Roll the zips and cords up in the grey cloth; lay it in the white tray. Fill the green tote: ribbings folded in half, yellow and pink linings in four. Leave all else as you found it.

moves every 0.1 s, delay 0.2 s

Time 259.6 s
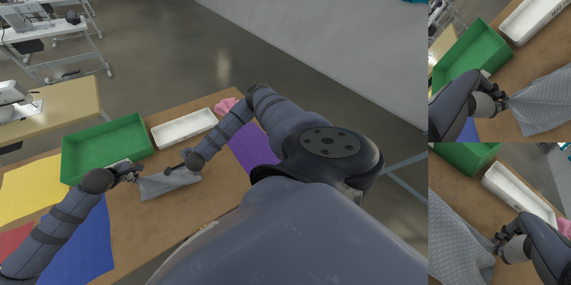C556 R470664329500600500457500590012t513534623i523560627m502561627r487558621l472561610e539580349 L415649305504599490538489408000t516460625i525449626m504453626r487453622l473451609e390600213 E460556

R501511499t501497500l501504500e496504498
R500510500
R499508500t501500501
R500507499i499500500m500499500
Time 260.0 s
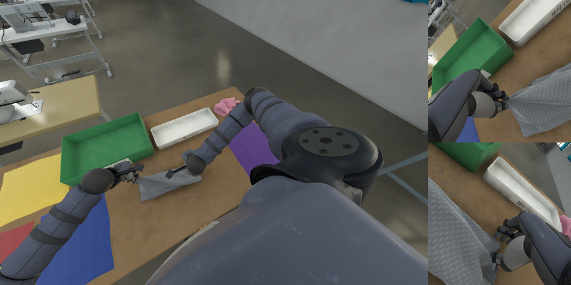C556 R470668329500600500457500590026t514526623i522567626m503567626r487566621l473569610e538582348 L415649305504599490538489408000t516460625i525449626m504453626r487453622l473451609e390600213 E460556

R501505500t501502501i499499500m501499500
R501504500
R500502500
hold
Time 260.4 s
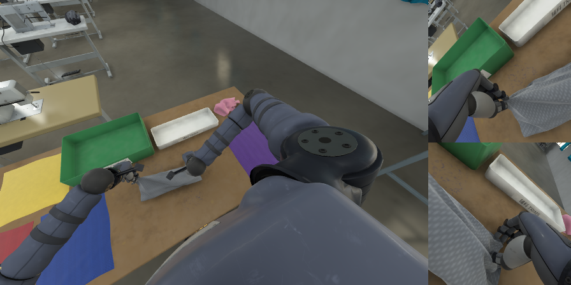C556 R470670329500600500457500590025t515527624i521567626m504566626r487567621l473569610e538583348 L415649305504599490538489408000t516460625i525449626m504453626r487453622l473451609e390600213 E460556

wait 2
Ri500500499
Ri500498500m500499500r500498500l500497500
R501502500t501505499i500496499m500498499r500493500l500493500
R501502499t501510498i500494499m500497499
R502502498t502517495i500491497m500496498
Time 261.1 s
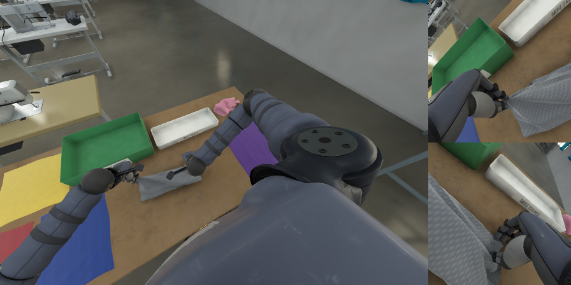C556 R470670329500600500457500590023t515527624i521565626m504566625r487564622l473566610e538583348 L415649305504599490538489408000t516460625i525449626m504453626r487453622l473451609e390600213 E460556

Rt502518494i500491497m500495498
R501501498i500493498m500496499r500499500l500498500
R501501498t500507498r500499500
R501501497i499496499m500498500r500498500
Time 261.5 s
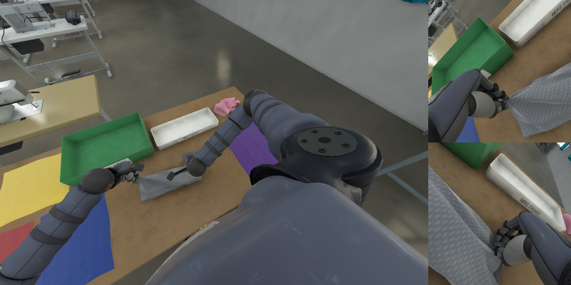C556 R470671328500600500457500590000t517544620i521557623m504560623r487560621l473562610e538583348 L415649305504599490538489408000t516460625i525449626m504453626r487453622l473451609e390600213 E460556

R501502497t500506498i499495499m500498500r500498500l500498500
Ri499494499m500498500r500497500
Rt501506498i500493498m500498500l500498500
Rt501507498i500493498m500498500r500498500l500498500
